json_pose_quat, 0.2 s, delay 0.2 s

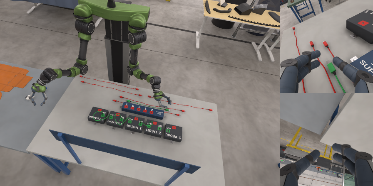R 710 -358 163, 68 11 -72, -43 86 -28, 27, tips 0 -23 146, 12 21 147, -12 21 146. L 393 591 78, 23 81 -54, 83 -45 -32, 26, tips 0 22 145, 12 -21 147, -12 -21 146. Base. Camera 1242 441 1203, -63 -7 -78, -22 97 8
{"right": {"position": [0.710, -0.358, 0.163], "rotation": [0.369, -0.262, 0.890, -0.048], "gripper": 0.027, "thumb": [0.000, -0.023, 0.146], "index": [0.012, 0.021, 0.147], "middle": [-0.012, 0.021, 0.146]}, "left": {"position": [0.393, 0.591, 0.078], "rotation": [0.355, -0.790, -0.383, -0.320], "gripper": 0.026, "thumb": [0.000, 0.022, 0.145], "index": [0.012, -0.021, 0.147], "middle": [-0.012, -0.021, 0.146]}, "base": [0.000, 0.000, 0.000]}

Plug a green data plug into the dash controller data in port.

{"right": {"thumb": [0.000, -0.023, 0.145]}, "left": {"position": [0.392, 0.591, 0.068], "rotation": [0.354, -0.790, -0.385, -0.321], "middle": [-0.012, -0.021, 0.147]}}
